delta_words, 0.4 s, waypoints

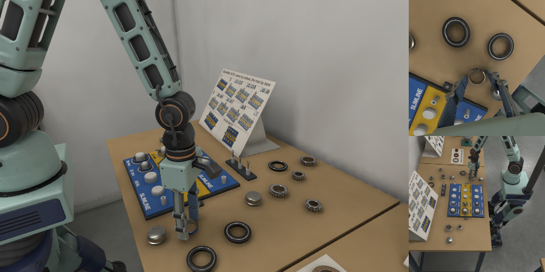R -64 422 452, 0 100 -1, -32 -1 -95, 58. Base. Camera 435, -2 40 91, 100 6 0

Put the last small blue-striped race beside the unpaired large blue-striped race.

R right 0 tipaway 0 close 22 B500500500
